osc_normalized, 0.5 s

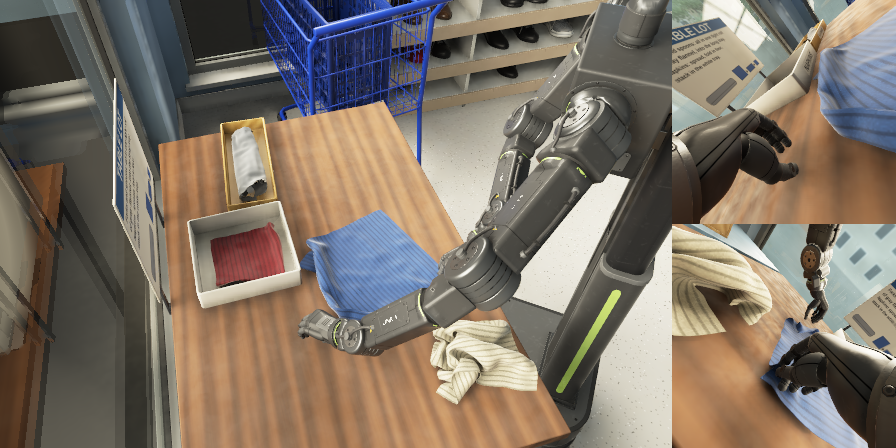R 244 254 818, 10 15 -98, 56 81 18, 0, tips 16 48 102, 18 58 106, 5 34 103, -11 41 102, -23 43 92. L 477 502 819, 25 -7 -97, -93 25 -26, 22, tips 10 -23 105, 18 -57 105, 3 -57 105, -11 -57 102, -23 -59 92. Base. Camera 124 1065 1906, 31 -60 -74, -90 -43 -3

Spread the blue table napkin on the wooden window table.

[0.000, 0.000, 0.000, 0.000, 0.000, 0.000, 1.00, 0.000, 0.000, 0.000, 0.000, 0.000, 0.000, 0.000, 0.000, 0.000, 0.000, 0.000, 0.000, 0.000, 0.000, 0.000, -0.051, 0.092, 0.241, 0.010, 0.049, 0.073, 0.44, 0.010, 0.002, 0.000, 0.000, 0.000, 0.000, 0.000, 0.000, 0.000, 0.000, 0.000, 0.000, 0.000, 0.000, 0.000, 0.000, 0.000, 0.000]
